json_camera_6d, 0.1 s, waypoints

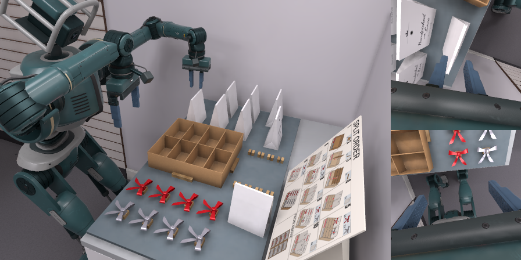R -201 -51 924, -1 83 55, -27 53 -80, 110. L 4 -195 1343, -1 83 55, -96 -17 23, 30. Base. Camera 778, 1 -83 -55
{"right": {"position": [-0.201, -0.051, 0.924], "rotation": [0.963, 0.159, -0.216, -0.268, 0.532, -0.803], "gripper": 0.110}, "left": {"position": [0.004, -0.195, 1.343], "rotation": [-0.282, 0.527, -0.802, -0.959, -0.166, 0.229], "gripper": 0.030}, "base": [0.000, 0.000, 0.000]}

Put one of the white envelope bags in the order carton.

{"right": {"position": [-0.201, -0.051, 0.924], "rotation": [0.964, 0.158, -0.216, -0.267, 0.532, -0.804], "gripper": 0.110}, "left": {"position": [0.002, -0.187, 1.349], "rotation": [-0.374, 0.509, -0.775, -0.927, -0.216, 0.305], "gripper": 0.030}, "base": [0.000, 0.000, 0.000]}
